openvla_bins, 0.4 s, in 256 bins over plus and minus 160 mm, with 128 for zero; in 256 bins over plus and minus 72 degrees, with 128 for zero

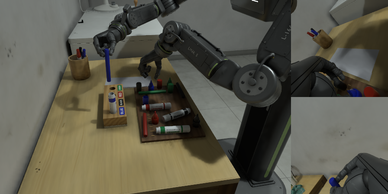R -117 -132 646, 25 77 -59, -96 15 -22, 2, tips 13 29 104, 14 49 105, 6 38 53, -8 36 47, -18 35 42. L 20 -82 817, 1 84 54, 89 23 -39, 28, tips 12 -19 104, 20 -60 106, 5 -60 105, -9 -34 55, -18 -33 50. Base. Camera 1195, -1 -84 -54

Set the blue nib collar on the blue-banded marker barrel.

128 128 128 128 128 128 0 128 128 128 128 128 128 128 128 128 128 128 128 128 128 128 128 133 131 128 128 128 89 128 128 128 128 128 128 128 128 128 128 128 128 128 128 128 128 128 128
